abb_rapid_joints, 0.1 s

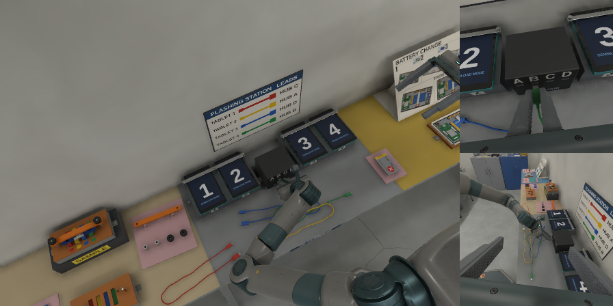R joints 56 50 -11 115 -62 93 -11, 500 -221 1301, 7 84 -54, 98 -17 -13, 128. L joints 41 36 -64 118 -164 86 67, 628 161 879, 64 0 -77, -1 -100 0, 15. Torso joints 785. Base. Camera 63 517 2179, 52 -14 -84, -43 -90 -11
T_ROB_R: MoveAbsJ [55.9,49.5,-11.0,114.9,-62.2,92.8,-11.3], vmax, fine, tool0;
T_ROB_R: g_MoveTo 128.0;
T_ROB_L: MoveAbsJ [41.2,36.0,-64.4,118.4,-163.7,85.8,67.2], vmax, fine, tool0;
T_ROB_L: g_MoveTo 14.9;
Set_torso [785.4];
Set_base [0.0,0.0,0.0];

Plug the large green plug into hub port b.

T_ROB_L: MoveAbsJ [41.7,35.7,-64.2,117.2,-163.3,85.0,66.6], vmax, fine, tool0;
T_ROB_L: g_MoveTo 0.0;
